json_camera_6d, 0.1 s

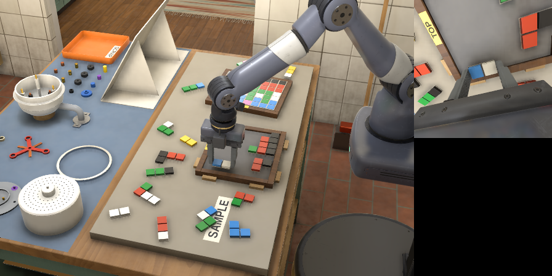R 42 63 1514, 0 79 61, 96 16 -21, 51. Base. Camera 1035, 0 -80 -61
{"arm": {"position": [0.042, 0.063, 1.514], "rotation": [0.265, -0.593, 0.760, 0.964, 0.161, -0.210], "gripper": 0.051}, "base": [0.000, 0.000, 0.000]}

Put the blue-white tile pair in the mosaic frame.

{"arm": {"position": [0.042, 0.066, 1.514], "rotation": [0.261, -0.592, 0.763, 0.965, 0.161, -0.205], "gripper": 0.047}, "base": [0.000, 0.000, 0.000]}
